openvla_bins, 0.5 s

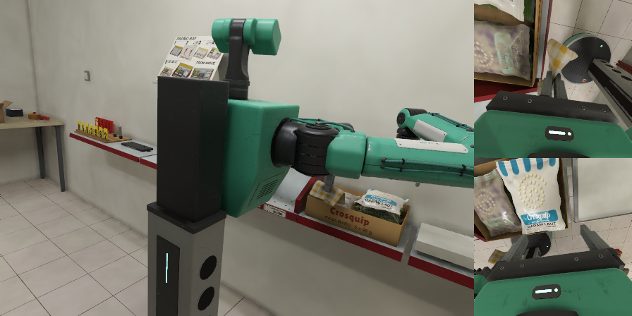R 567 71 1015, -7 96 27, 79 22 -57, 110. L 336 111 1060, -12 95 28, -60 16 -79, 5. Base. Camera 496, 8 -96 -26

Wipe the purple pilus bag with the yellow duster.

128 128 128 128 128 128 255 126 132 130 128 128 128 0 128 128 128
